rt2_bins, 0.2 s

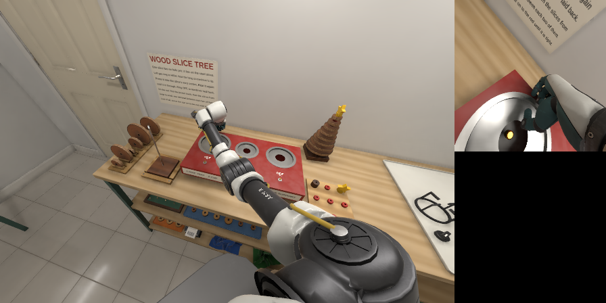R 670 -408 70, -6 4 -100, 82 -57 -7, 18, tips 17 23 106, 17 70 108, 7 43 74, -10 41 66, -21 39 60. Base. Head -36 41. Camera 92 -53 611, 57 -43 -70, -58 -81 4

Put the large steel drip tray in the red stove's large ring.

0 126 129 129 128 128 128 206 128 128 128 128 128 128 128 128 128 128 128 128 128 128 128 128 128 128 128 128
